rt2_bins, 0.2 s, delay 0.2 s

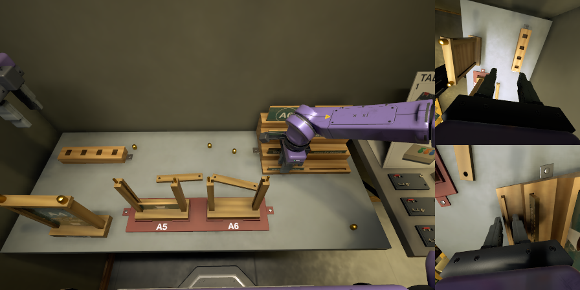R 474 -227 43, -1 0 -100, 100 0 -1, 24. L 472 428 301, 0 0 -100, 100 0 0, 46. Head -1 54. Camera 123 -1 656, 58 -1 -81, -2 -100 0

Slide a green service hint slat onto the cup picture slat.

0 128 128 128 128 128 128 190 128 128 128 128 128 128 131 128 128
